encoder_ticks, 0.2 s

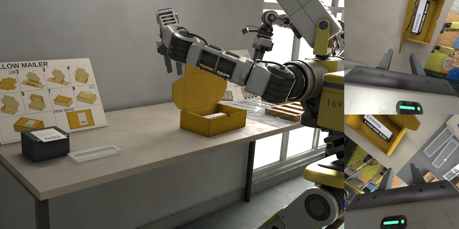R joints 128 48 -107 99 -62 86 -4, 444 -189 252, 11 18 -98, 80 -59 -2, 46. L joints 110 34 -91 64 -67 97 -52, 541 186 245, 1 -26 -97, -100 -6 0, 46. Torso joints 304. Base. Camera -600 1174 474, 73 -63 -26, -65 -76 4
3507,2594,833,3175,1348,3028,2002,46,3298,2430,1009,2781,1289,3151,1455,46,304,0,0,2048

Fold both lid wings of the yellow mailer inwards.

3466,2548,857,3082,1356,3037,1863,46,3294,2425,1009,2776,1285,3144,1447,46,304,0,0,2048
